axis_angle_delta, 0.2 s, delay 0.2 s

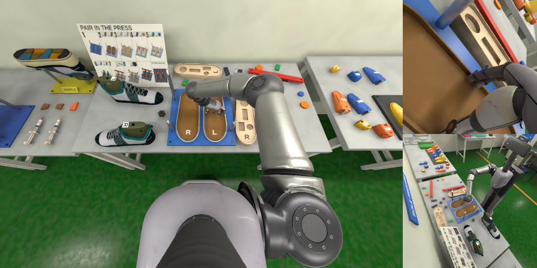R 512 -67 832, -2 -1 -100, 0 -100 1, 75, tips 13 -1 105, 20 86 105, 5 88 105, -9 33 55. Base. Head 0 66. Camera 111 -2 1443, 41 0 -91, 0 -100 0

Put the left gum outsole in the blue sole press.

position: -0.1 -0.3 4.2; rotation: -0.03 0.00 1.00 8.1; gripper: 7.0; thumb: -0.1 -0.2 -0.1; index: 0.0 -0.6 0.1; middle: 0.0 -0.8 0.0; ring: 0.0 0.0 0.0
base: 0.0 0.0 0.0
head: 0.1 -0.1
